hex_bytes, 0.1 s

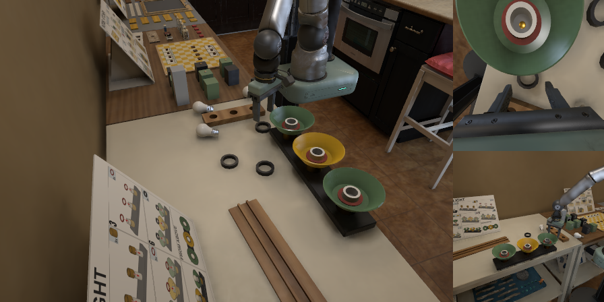R 102 539 813, 0 100 -1, -68 0 -73, 63. Base. Camera 1424, -2 65 76, 100 3 0

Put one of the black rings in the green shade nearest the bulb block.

7F37F38667F18A48AC6DC800800800
